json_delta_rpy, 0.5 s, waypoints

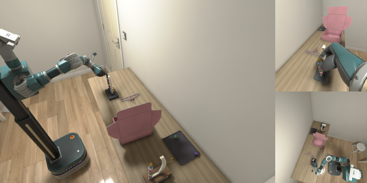R 654 -66 234, 64 -14 -76, -13 -99 7, 4, tips 18 33 124, 16 58 125, 7 45 63, -10 43 56, -22 42 51. Base. Camera 239 -1208 1000, 42 63 -65, 81 -58 -4

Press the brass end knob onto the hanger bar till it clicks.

{"arm": {"position": {"x": -0.8, "y": -0.2, "z": -0.4}, "rotation": {"roll": 0.0, "pitch": -0.1, "yaw": 0.0}, "grip": 0.00, "thumb": {"thumb_x": -0.5, "thumb_y": 10.5, "thumb_z": -3.3}, "index": {"index_x": 1.8, "index_y": -10.3, "index_z": -3.1}, "middle": {"middle_x": 0.0, "middle_y": 1.0, "middle_z": -1.0}, "ring": {"ring_x": -0.5, "ring_y": 0.5, "ring_z": -0.7}, "little": {"little_x": 0.2, "little_y": 0.0, "little_z": -0.4}}, "base": {"forward": 0.0, "left": -0.1, "turn_left": 0.0}}
